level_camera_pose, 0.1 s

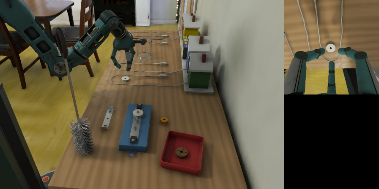R -82 501 973, 3 100 0, -60 2 -80, 42, tips 0 -30 152, 26 15 152, -25 15 152. Base. Camera 584, 0 57 82, 100 1 0
R479625493503600500440502420042t500500500i500500500m500500500 B500500500

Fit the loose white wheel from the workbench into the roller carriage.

R478631496500600500442500418043t500501500
